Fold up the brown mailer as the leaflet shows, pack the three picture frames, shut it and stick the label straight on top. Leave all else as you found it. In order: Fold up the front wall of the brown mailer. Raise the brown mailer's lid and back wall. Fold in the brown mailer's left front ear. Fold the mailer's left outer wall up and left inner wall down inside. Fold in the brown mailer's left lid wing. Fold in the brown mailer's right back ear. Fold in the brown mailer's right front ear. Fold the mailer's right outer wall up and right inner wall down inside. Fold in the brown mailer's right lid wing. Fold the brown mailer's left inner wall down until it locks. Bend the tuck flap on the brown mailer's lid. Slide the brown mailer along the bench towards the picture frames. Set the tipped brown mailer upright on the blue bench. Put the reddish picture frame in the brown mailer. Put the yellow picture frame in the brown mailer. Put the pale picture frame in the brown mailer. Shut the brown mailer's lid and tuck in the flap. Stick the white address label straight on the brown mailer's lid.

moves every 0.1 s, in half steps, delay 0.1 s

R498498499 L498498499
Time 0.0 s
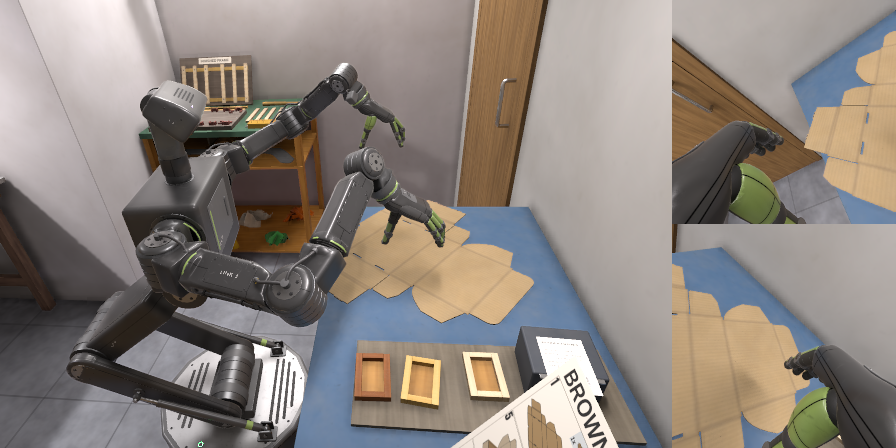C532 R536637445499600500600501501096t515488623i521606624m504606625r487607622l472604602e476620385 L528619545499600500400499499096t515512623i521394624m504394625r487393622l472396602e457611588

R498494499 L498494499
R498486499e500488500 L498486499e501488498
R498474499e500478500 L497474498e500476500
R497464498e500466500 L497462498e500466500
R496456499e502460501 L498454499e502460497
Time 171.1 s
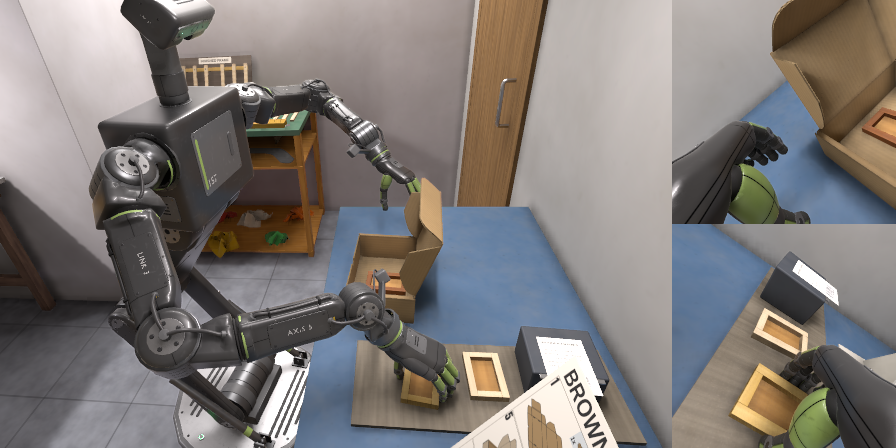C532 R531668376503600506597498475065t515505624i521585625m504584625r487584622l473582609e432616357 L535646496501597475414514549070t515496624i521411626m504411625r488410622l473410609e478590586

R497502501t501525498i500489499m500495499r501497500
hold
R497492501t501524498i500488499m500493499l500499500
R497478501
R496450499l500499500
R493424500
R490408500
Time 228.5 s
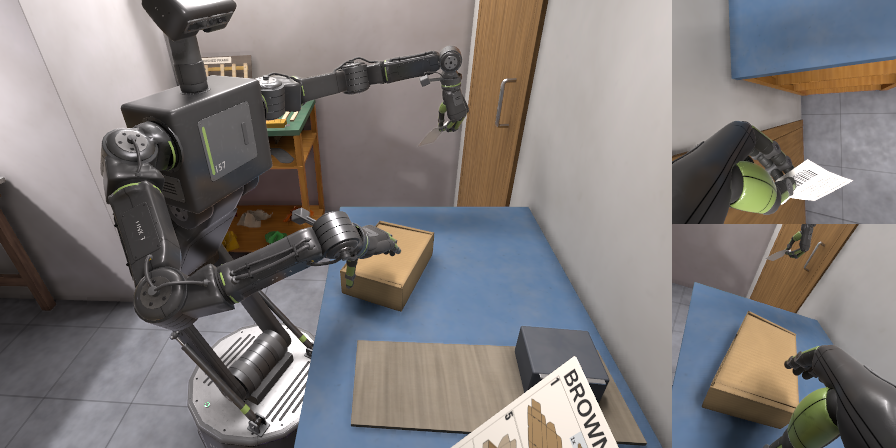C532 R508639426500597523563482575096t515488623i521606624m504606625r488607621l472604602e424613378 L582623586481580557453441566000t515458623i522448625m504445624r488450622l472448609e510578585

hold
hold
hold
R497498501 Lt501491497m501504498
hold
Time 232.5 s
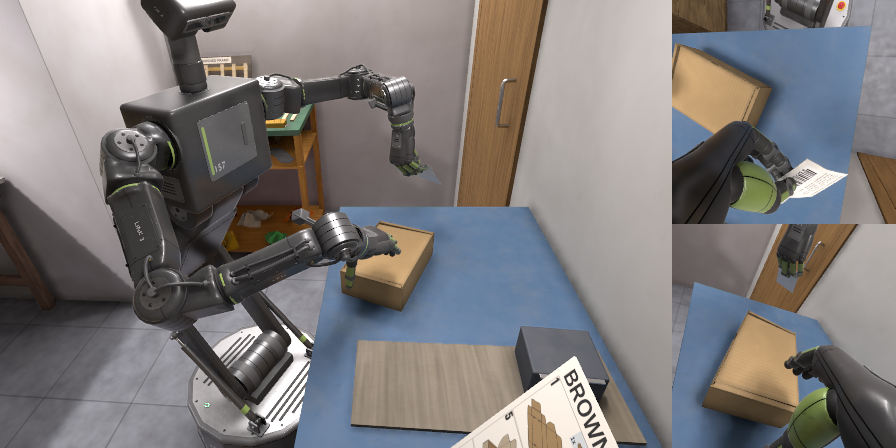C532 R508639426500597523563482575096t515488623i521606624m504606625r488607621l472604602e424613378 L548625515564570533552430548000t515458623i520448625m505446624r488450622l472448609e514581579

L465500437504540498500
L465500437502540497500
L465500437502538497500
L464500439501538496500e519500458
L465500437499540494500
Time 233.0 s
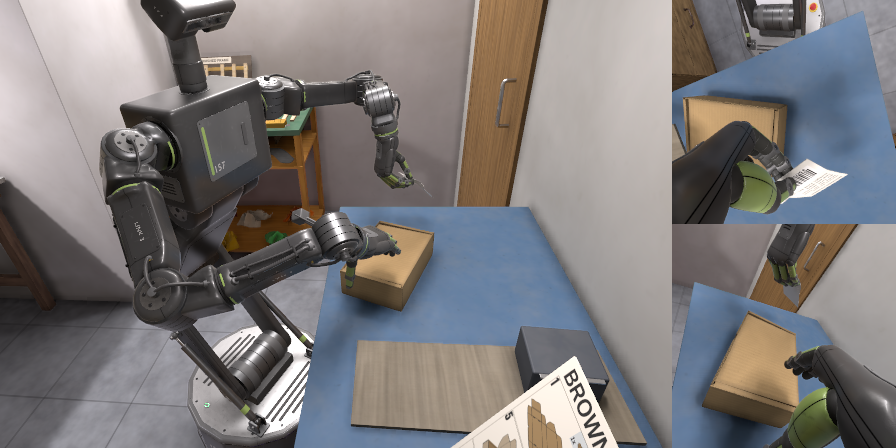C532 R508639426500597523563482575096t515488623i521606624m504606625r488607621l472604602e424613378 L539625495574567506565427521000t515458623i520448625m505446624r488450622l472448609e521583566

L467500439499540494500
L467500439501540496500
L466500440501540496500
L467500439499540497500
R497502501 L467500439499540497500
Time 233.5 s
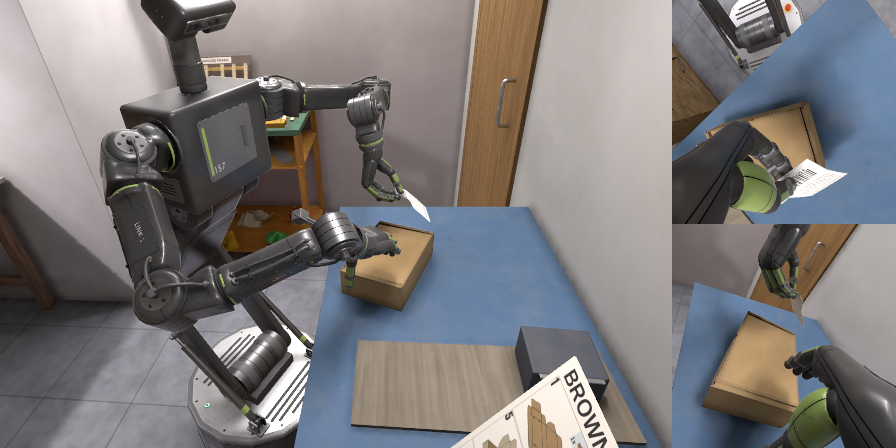C532 R508638426500597523563482575096t515488623i521606624m504606625r488607621l472604602e424613378 L531626479574564481565424499000t515458623i520448625m505446624r488450622l472448609e524584556

R497516498 L467500439499538494500
R495532497 L469500440499538494500
R493538495 L469500440499540494500
R492536494498498499500 L471500444501538496500
R495522497 L480500465499524497500
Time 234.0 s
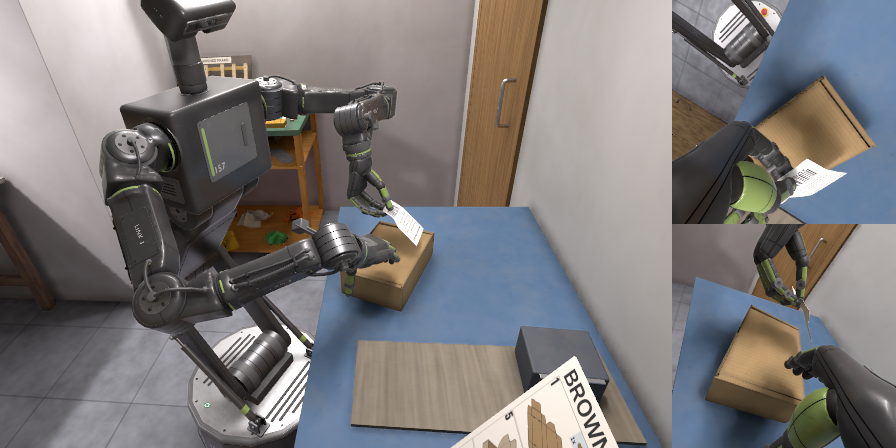C532 R508644425500597523563482575096t515488623i521606624m504606625r488607621l472604602e423616379 L522626462565561454558422477000t515458623i520448625m505446624r488450622l472448609e527586543

R497506501500500500500
R499498502 L499498502
hold
hold
hold
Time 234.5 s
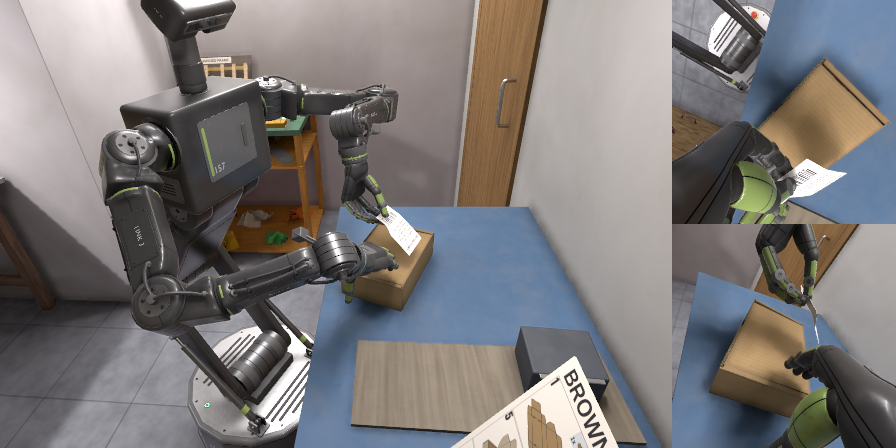C532 R507648424500597522563483576096t515488623i521606624m504606625r488607621l472604602e422617379 L520626457560560448554421471000t515458623i520448625m505446624r488450622l472448609e527586540

L499498502
L499500504
hold
hold
hold
hold
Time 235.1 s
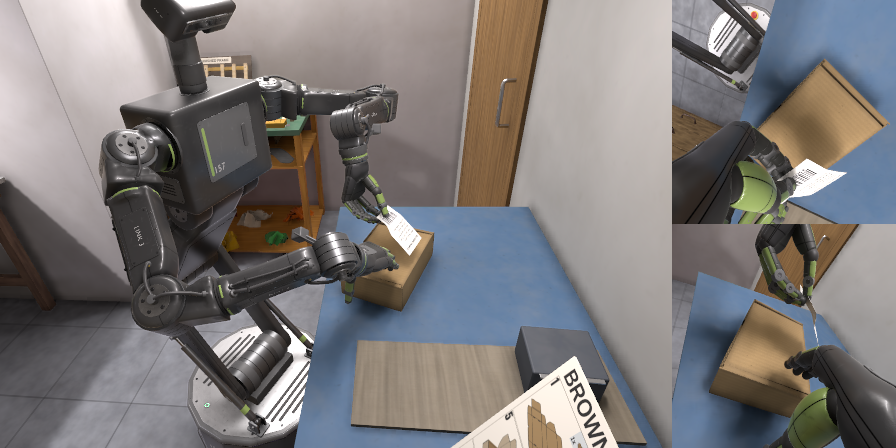C532 R507648424500597522563483576096t515488623i521606624m504606625r488607621l472604602e422617379 L520627457560560448554421471000t515458623i520448625m505446624r488450622l472448609e527586540

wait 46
Lt501491497i501507498m499502499
hold
hold
Lt501490497i499505498
hold
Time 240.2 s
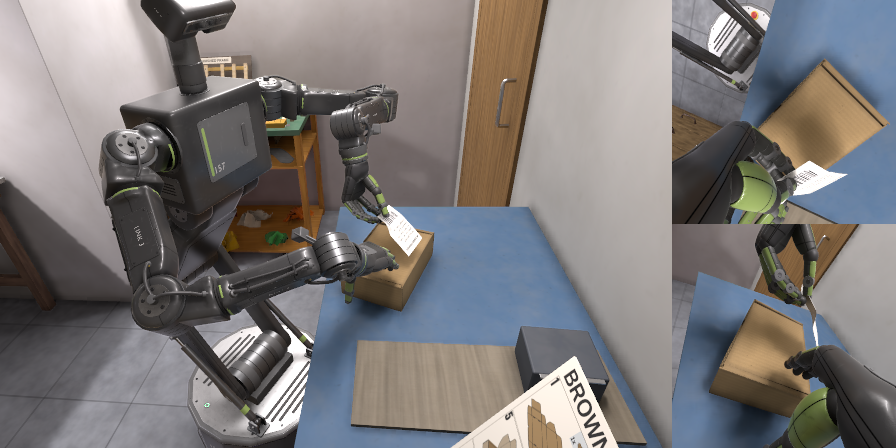C532 R507648424500597522563483576096t515488623i521606624m504606625r488607621l472604602e422617379 L520627457560560448554421471000t515458624i521448625m503445624r488450622l472448609e527586540

hold
Li500507497
hold
hold
hold
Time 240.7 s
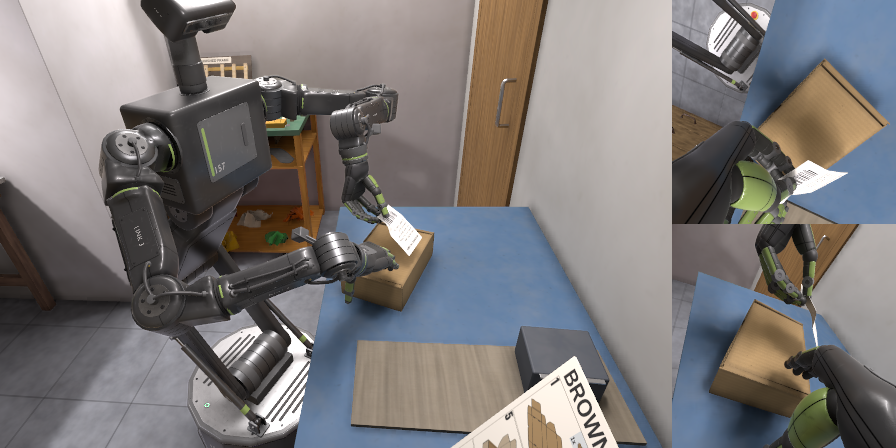C532 R507648424500597522563483576096t515488623i521606624m504606625r488607621l472604602e422617379 L520627457560560448554421471000t515458624i522448625m503445624r488450622l472448609e527586540

hold
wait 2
L489520505500496500500
L481542506500494500500
L481548506500496500500
R501496506499500502500 L484542506500498500500
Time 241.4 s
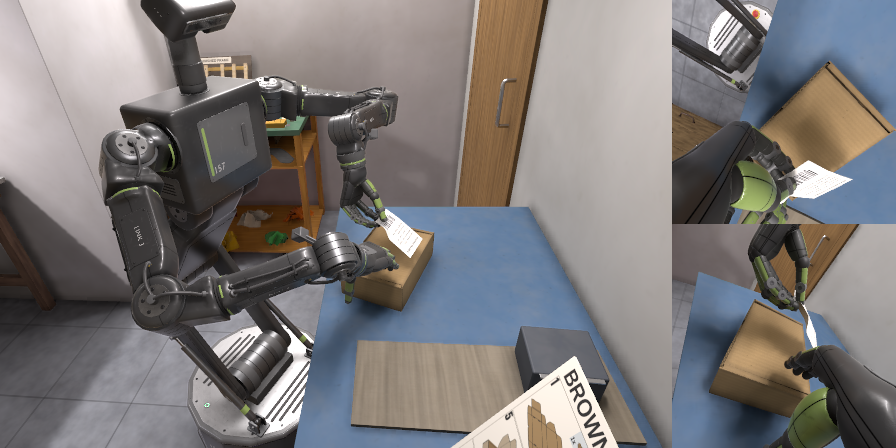C532 R507648424500597522563483576096t515488623i521606624m504606625r488607621l472604602e422617379 L518633458562560449555421472000t515458624i522448625m503445624r488450622l472448609e526590540

R516484523489498512500 L487536505500498500500
R531474540481494524500 L487534508
R538472550478494529500 L486534510
R535480551480496525500 L485538511
R528496548487496515500 L484538509
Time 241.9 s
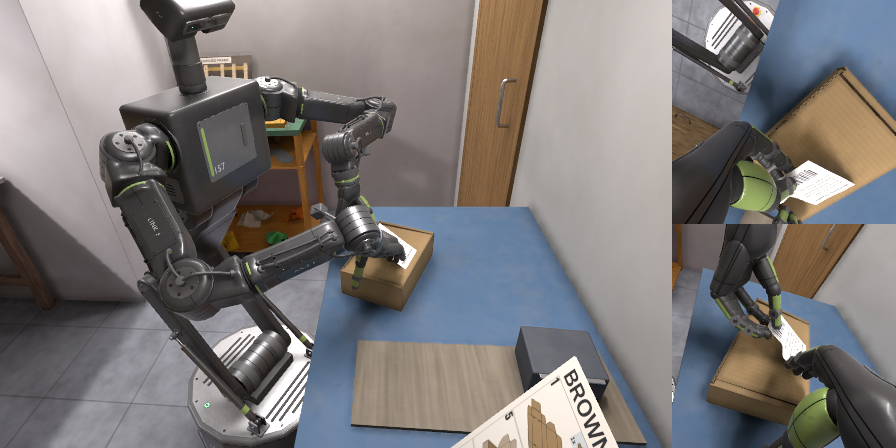C532 R512644431485598512562500579096t515488623i521606624m504606625r488607621l472604602e436610384 L515642459562561450555421473000t515458624i522448625m503445624r488450622l472448609e525595541

R521512544 L485536507
R517522538500500500500 L489522502
R513526531 Lt500493497i499505498
R508528517 L498496499t500498499i500502499m500501499
R501528503 L503492499t500501500i500499500m500499500r500499500l500499500
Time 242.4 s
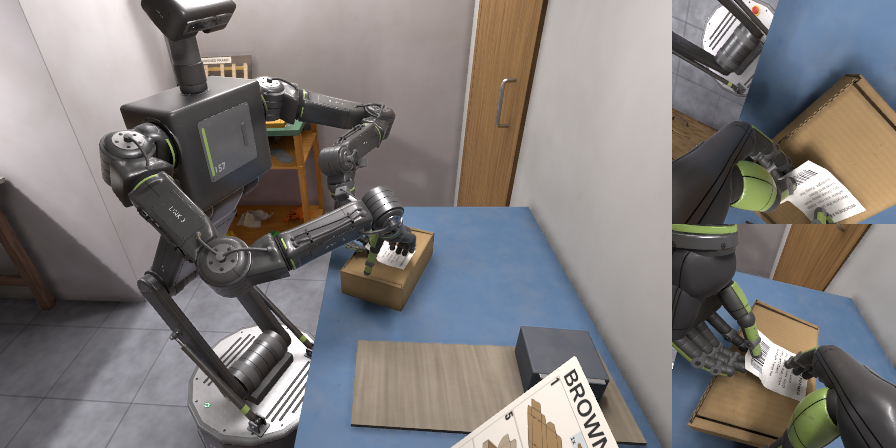C532 R519647442478597506560509579096t515488623i521606624m504606625r488607621l472604602e447609393 L512649461562560450555421473000t515458624i522448625m503445624r488450622l472448609e524599542

R496518499 L504492498t500503500i500497500m500496500r500496500l500496500
L502494497t500505500i500495500m500494500r500494500l500494500
Rm500501501 L501496498t500511501i500488500m500491501r500486500l500488500
L500496500i500487500m500494501r500489500l500491500
Li499489500r500492500l500492500
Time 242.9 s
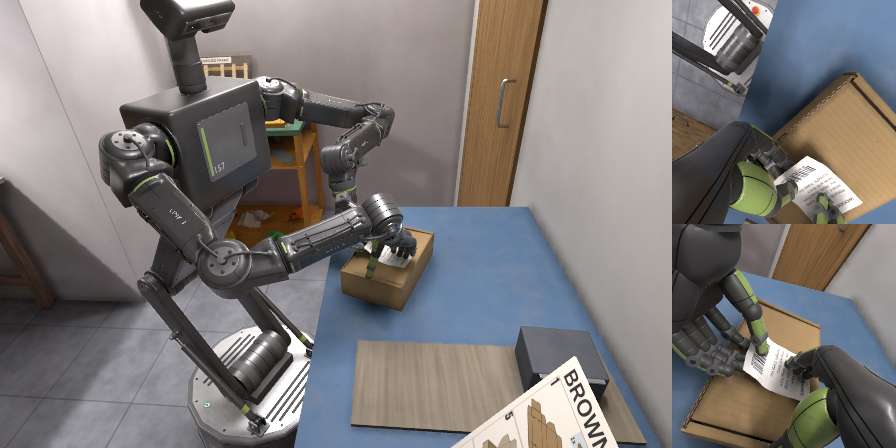C532 R519650442480598507561507579096t515488623i521606624m504606624r488607621l472604602e446610394 L513648460562561450555421473009t515464624i522441625m503439624r488443622l473441609e524598542

R496508499m499501501 Lt500503500i498492500m501500500
Li499496500l500497500
Rm498501501 Li500503500m501500500
Li501505500
R498496506
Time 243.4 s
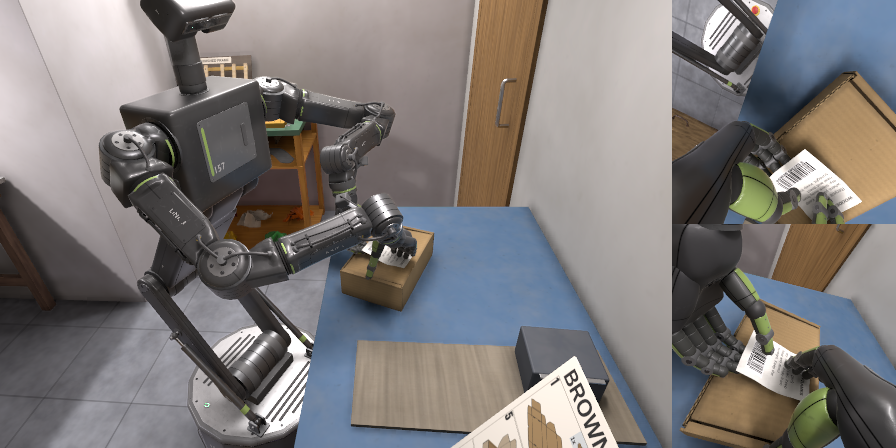C532 R519650442480598507561506579096t515488623i521606624m505606625r488607621l472604602e446611393 L513648460562560450555421473023t515471624i521431625m504435625r488435622l473433609e524598542

R503482514m498501501 L500496500
R510482524
R515494532m501500500
R509512526e516496519
R502518511
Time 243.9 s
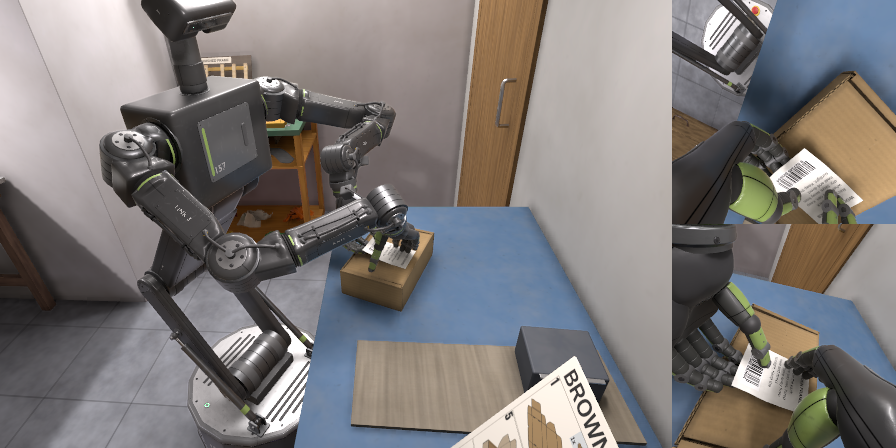C532 R522649448478597506560508579096t515488623i521606624m504607626r488607621l472604602e451609397 L514648460562561450555421473021t515471624i521435625m504435625r488435622l473432609e524598542

R494502491
R486484478m499501500 Lm499500500
R474484456
R464494439
R471510451
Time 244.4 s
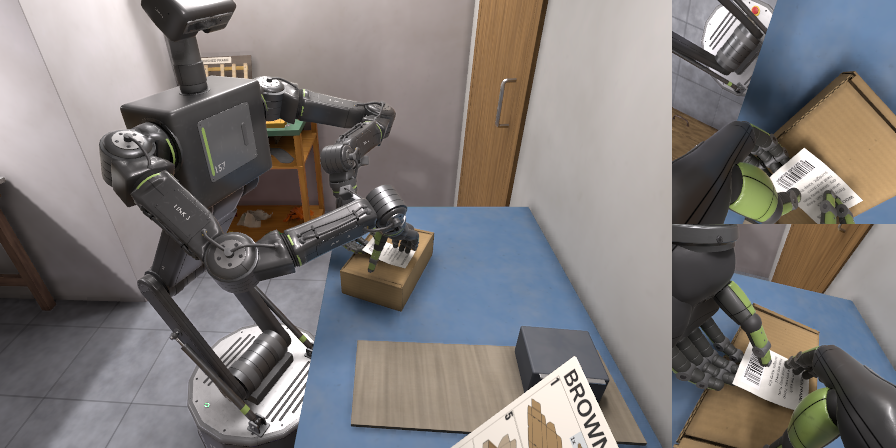C532 R520648444479598506560508579096t515488623i521606624m504607626r488607621l472604602e448608394 L514648460562561450555421473021t515471624i521435625m504435625r488435622l473432609e524598542

R485518480
R497514498
Rm500499500
hold
hold
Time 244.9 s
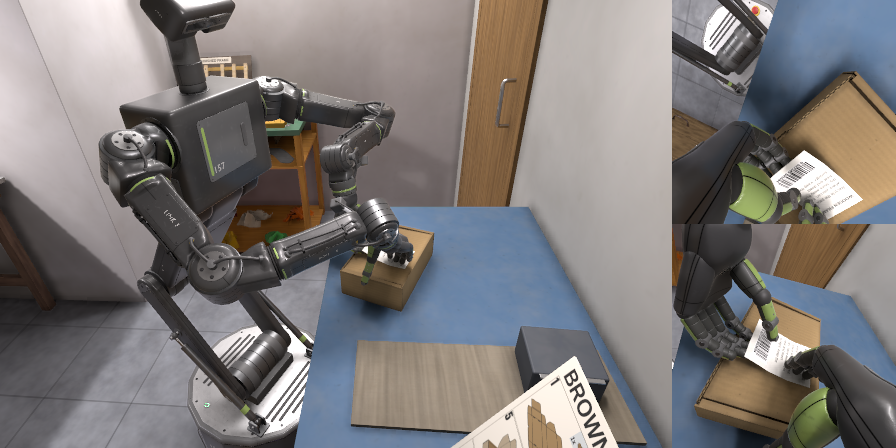C532 R516650437480598507560507579096t515488623i521606624m505607625r488607621l472604602e443610390 L513648460562560450555421473021t515471624i521435625m503435625r488435622l473432609e524598542

hold
Rm499500501
hold
Rm498500501
hold
R494506501 L496500502
Rm498500501 L492500504
R494506501498502503500 L483498510
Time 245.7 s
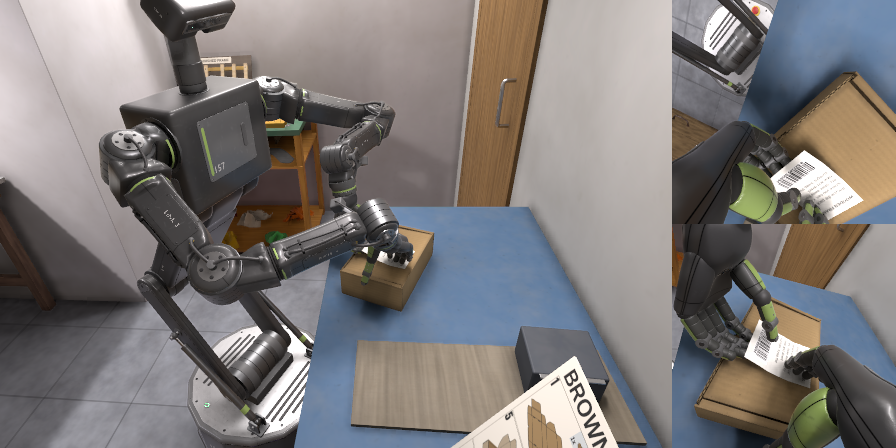C532 R516650437480598507560507579096t515488623i521606624m504607625r488607621l472604602e443610390 L513648461562561450555421473021t515471624i521435625m503435625r488435622l473432609e524598542

L479494517
Rm499499501 L479490531502500501500
R497508501 L491488542504500505500
L516492545510500517500
L539498542515500527500
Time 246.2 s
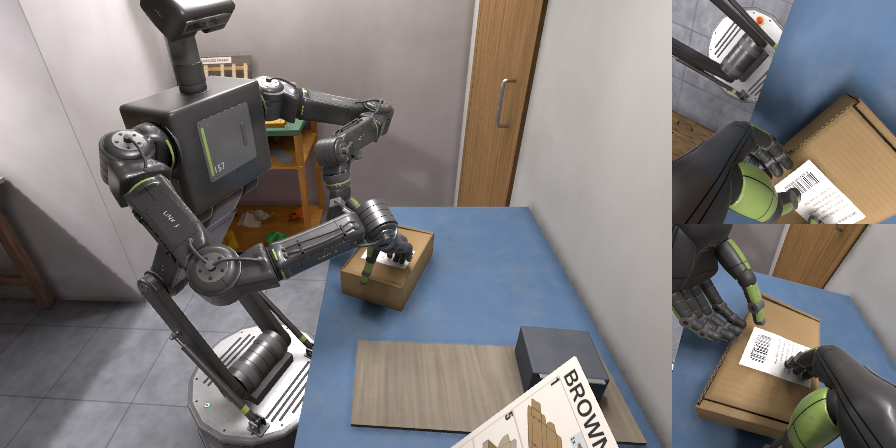C532 R516650437480598508561506579096t515488623i521606624m504607625r488607621l472604602e443611390 L509646468560564451558424471021t515471624i521435625m503435625r488435622l473432609e524597546

L551500539517500531500
L553500539516500530500
Rm499499501 L553500539516500530500
L550502537516500530500e499486516
L542506531515500525500e502488501
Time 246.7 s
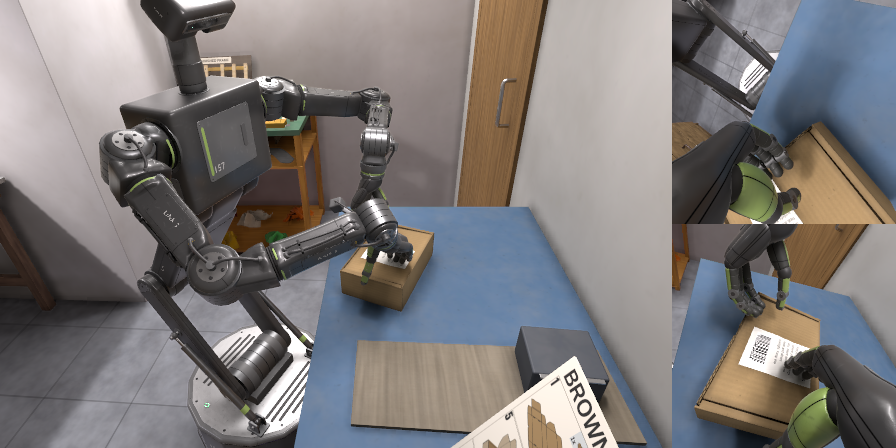C532 R516650438480598508561506579096t515488623i521606624m504606625r488607621l472604602e443611390 L522648479539584462576448461021t515471624i521435625m503435625r488435622l473432609e523592557

L530514523510500517500
L518522512506500509500
L508526503
L503518499i500498501
Rm500499500 Li500495503
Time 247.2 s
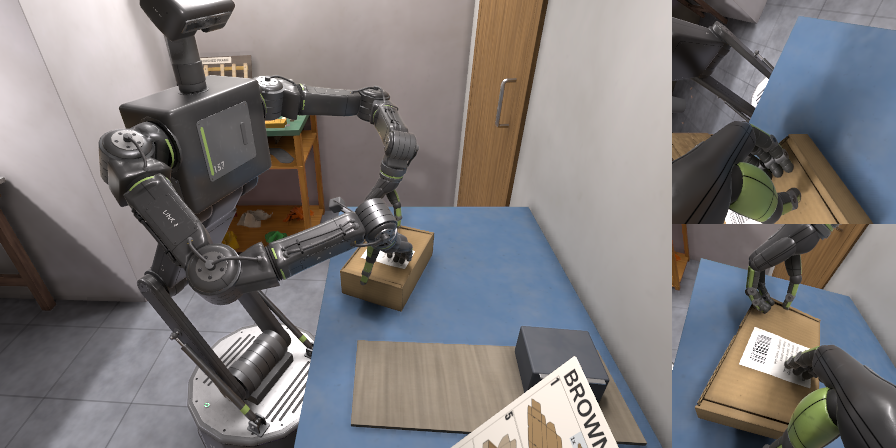C532 R516650438480598507561506579096t515488623i521606624m503607626r488607621l472604602e443610390 L528652484528591468582460458018t515471624i521440623m504437625r488435622l473432609e523591557

Li500493503m501498501
Li500492504
Li500490504m501497501
R493508503 Li501489504
R474508514m501498501 L504510498i501487503
R456510526 L504510498i501486503
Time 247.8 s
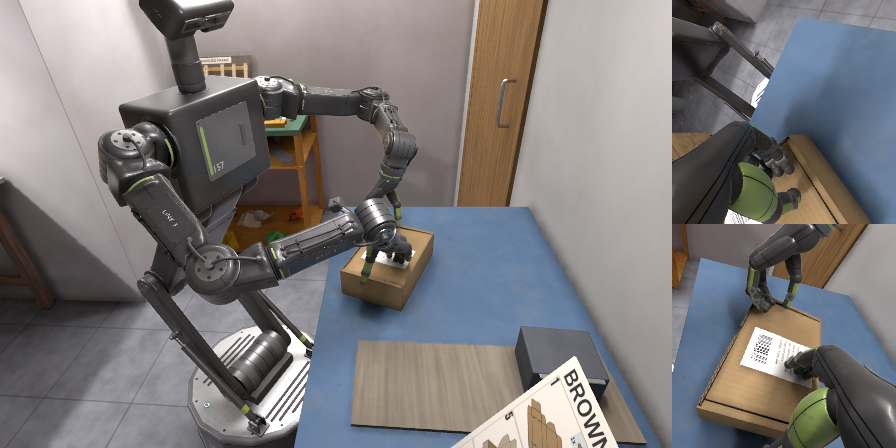C532 R515650438480598507561507579096t515488623i521606624m503607625r488607621l472604602e443611390 L528651484528591468582460458018t515471624i520441624m505435625r488435622l473432609e523591557

R462510534m502497501 Li501486503
R481510542 Li501486503m499501500
R502510550 Li501485503
R513512555 Li501484503
R507510553m502504501
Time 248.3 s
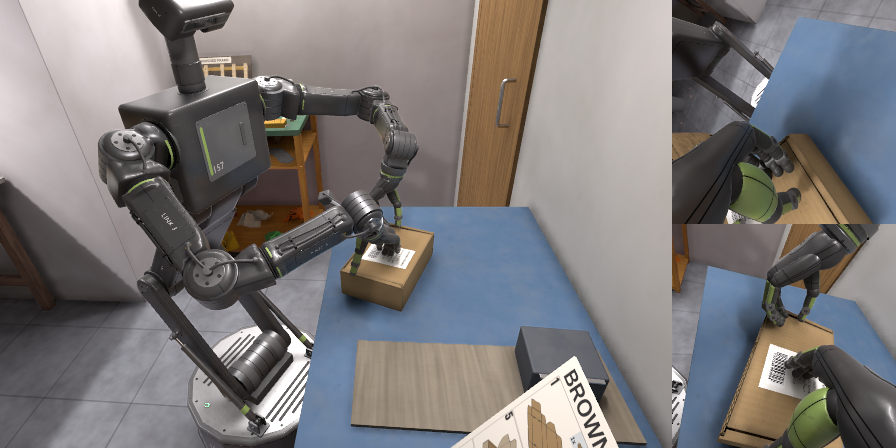C532 R511650448480598508562506578096t515488623i521606624m504601625r488607621l472604602e441613390 L528651484528591468581460458019t515471624i521439625m504435625r488435622l473432609e523591557

R488510545m501506501 Li501483503
R465510537m501509500
R451512525m503514500e483508489 Li501482503
R455512491m502510499
R462510464m502505500 Li502481503
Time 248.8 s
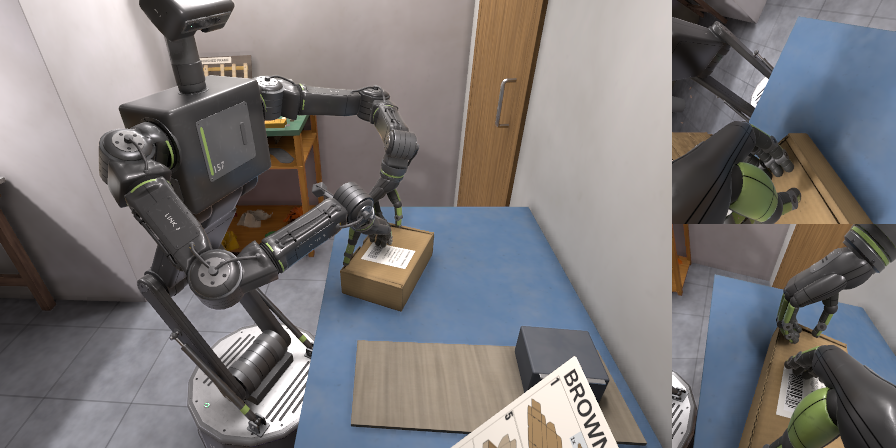C532 R506650456481598507562506579096t515488623i521606624m504610625r488607621l472604602e442615392 L528651484528590468581460458019t515471624i521438625m504435625r488435622l473432609e523591557

R465508449m501498501
R469506450m499495501 Li502480503
R481506468m498492502r499498501
Rm498491502r499497501 Li502479503
Rm498490502
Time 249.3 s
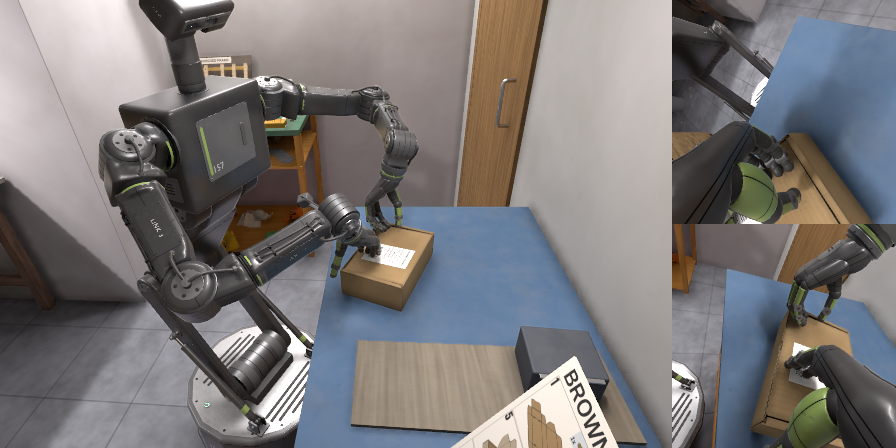C532 R499651446480598508561506579096t515488623i521606624m506614624r488609621l472604602e433615385 L528651484529590468581460458020t515471624i521438625m504435625r488435622l473432609e523591557

Rm497489502r499496501 Li502478502
Rm497489502
Rm497488502 L499514502
Rm497487502 Li501478503
Rm497487502
Rr500498501
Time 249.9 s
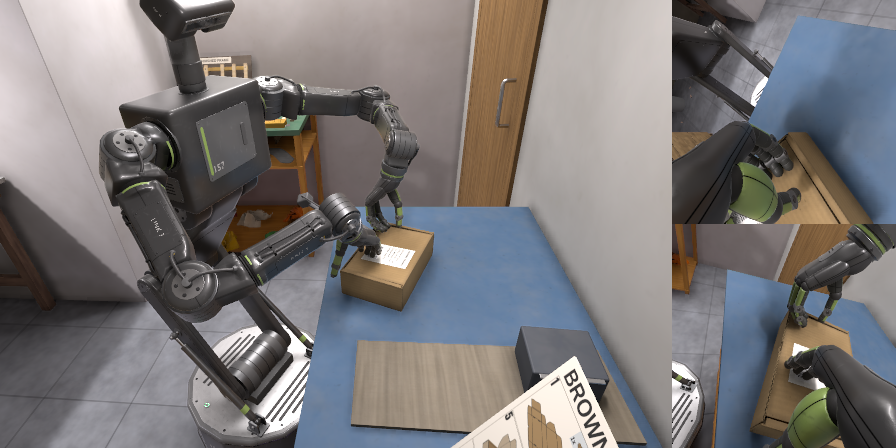C532 R499651446480598508561506579096t515488623i521606624m504607625r487606622l472604602e433615385 L529651484529590468581459458020t515471624i521436625m504435625r488435622l473432609e523591557

Rm498490502 Li502478503
hold
Rr500499500
Li502477503
Rm499493502r500500499
Rr500502499
hold
hold
Rm499494501
Li501476502
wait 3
Rm498495502 Li502476501
hold
hold
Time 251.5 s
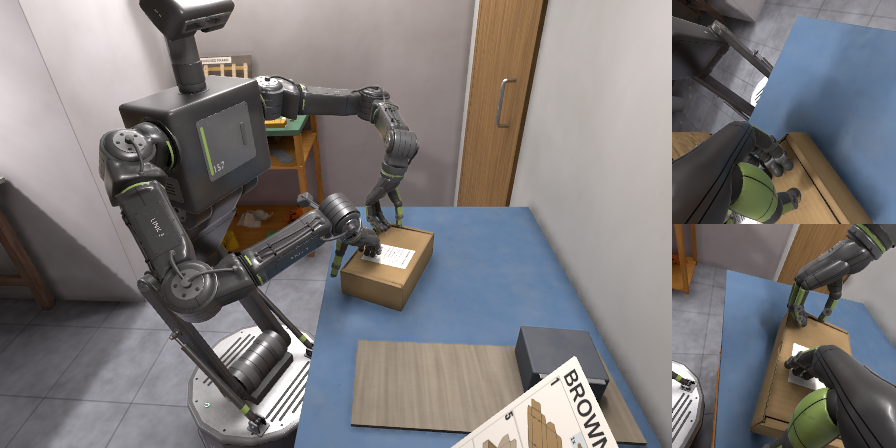C532 R499650446480598508561506579096t515488623i521606624m504605625r487607621l472604602e433615384 L529650483529590468581459459021t515471624i521436625m504435625r488435622l473432609e523591557

Li502476502
Rm498495501
R497508498m498496501 L496514502
R497496498 L496502502
R497482498 L496486502i502476503
R498464499 L493472503
R496452499m501502499 L495460504t500504500i501482500m500496500r500495500l500496500
R486456481m502504499 L508458520t500510500i499497498m500491500r500490500l500491500
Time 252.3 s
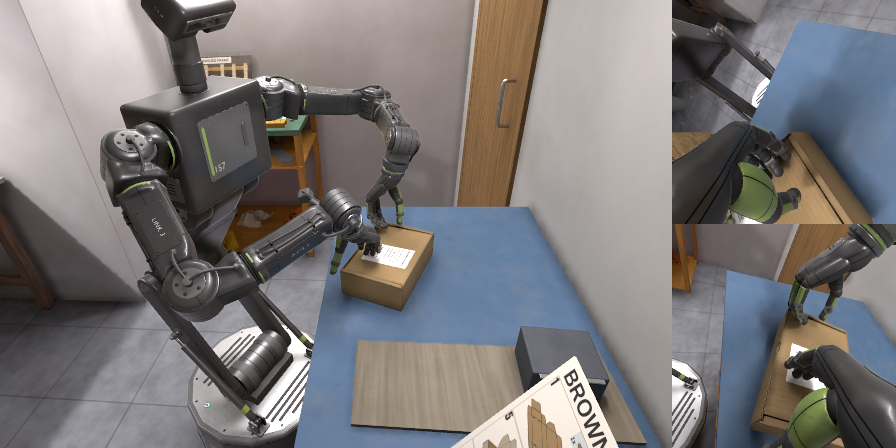C532 R499647446479597507561508579096t515488623i521606624m502602627r487607621l472604602e434613384 L529648484528591468581460458031t515471624i523415628m504435625r488435622l473432609e523590557

R477466455 L523464540t500509500i498511499
R475472441m501502499 L533470551i499514499
R472472438 L537472552i499511499
R472470438 L537472552
R473472440 L534472553
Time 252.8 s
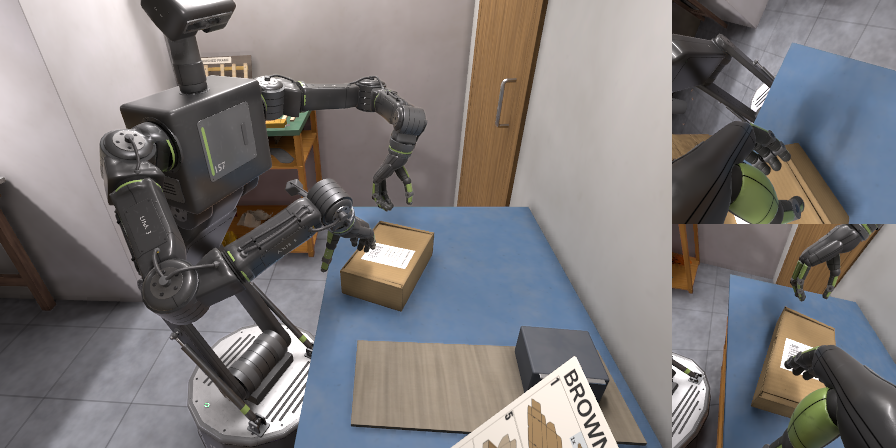C532 R495638435479597507561508579096t515488623i521606624m504606625r487607621l472604602e428608377 L536639494529590468581459458040t515481624i521424626m504426625r488425622l473424609e521586566

R482482459 L521480536
R492492483 L507490515
hold
hold
hold
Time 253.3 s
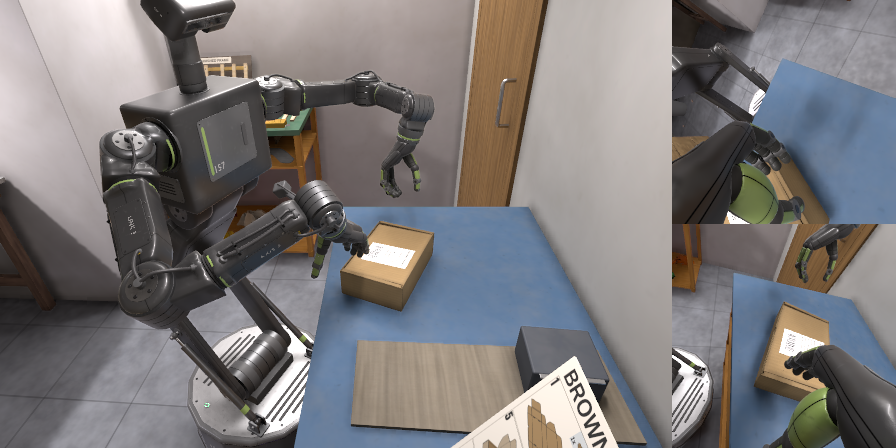C532 R491634426479597506561508579096t515488623i521606624m504606625r487607621l472604602e423606374 L541635501529590468581459458040t515481624i521425625m504426625r488425622l473424609e519584571

hold
L497498498
R496500502 L495498497
hold
hold
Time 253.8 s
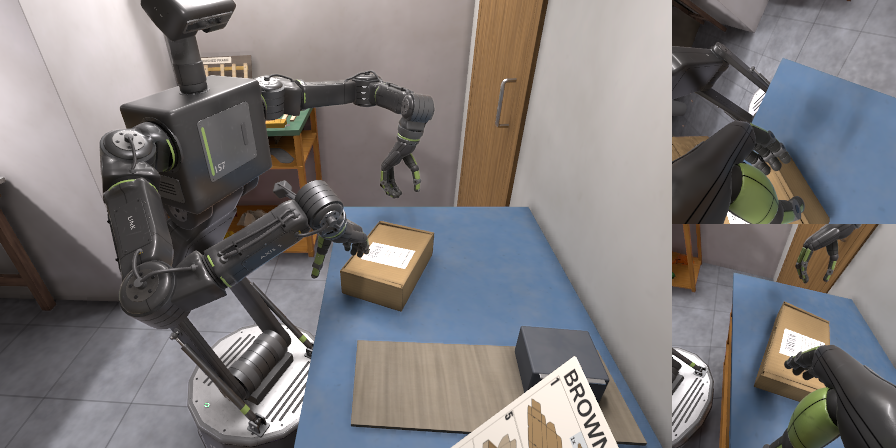C532 R491634426478597506561508579096t515488623i521606624m504606625r487607621l472604602e423606374 L541635501529590468581459458040t515481624i521425625m504426625r488425622l473424609e519584570

hold
hold
hold
L497498501
hold
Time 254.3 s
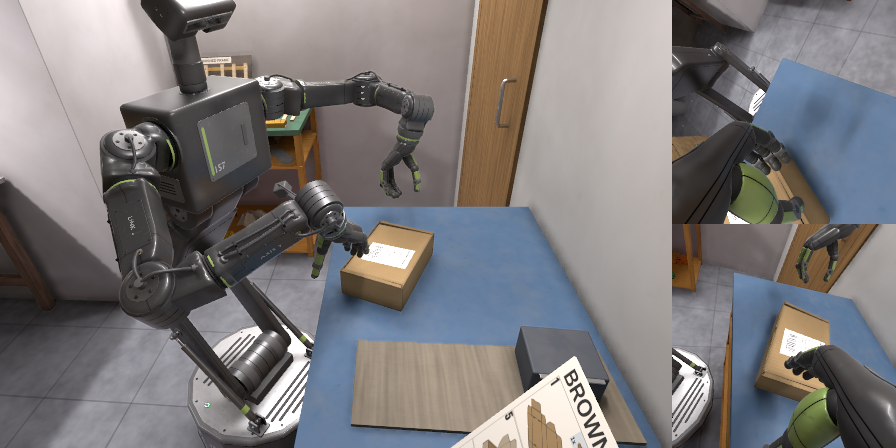C532 R491634426478597506561508579096t515488623i521606624m504606625r487607621l472604602e423606374 L541635501529590468581459458040t515481624i521425625m504426625r488425622l473424609e519584570

hold
hold
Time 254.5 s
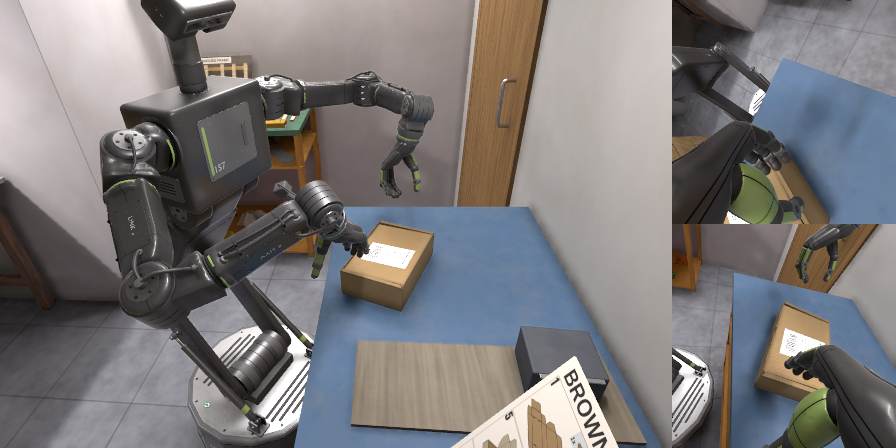C532 R491634426478597506561508579096t515488623i521606624m504606625r487607621l472604602e423606374 L541635501529590468581459458040t515481624i521425625m504426625r488425622l473424609e519584570

hold
hold
hold
hold
hold
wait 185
done
